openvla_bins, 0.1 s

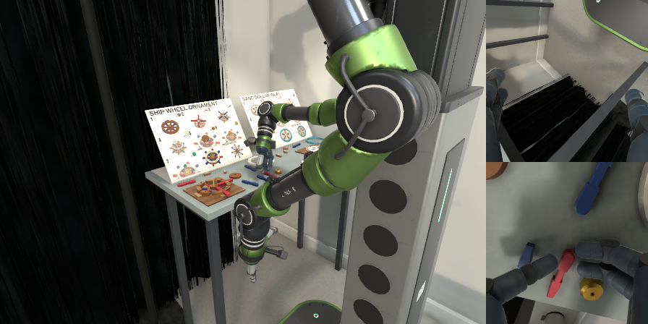R 85 40 1072, 4 94 35, 40 -34 85, 17, tips 0 -18 129, 12 17 131, -12 17 131. L 57 262 772, 25 44 86, -39 86 -32, 126, tips 0 75 145, 12 -74 147, -12 -74 147. Base. Camera 1225, -4 -94 -35

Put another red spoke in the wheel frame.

127 128 128 128 128 128 35 128 128 128 128 128 128 128 128 128 128 128 128 128 128 128 255 128 128 128 128 128 128 128 128 128 128 128 128
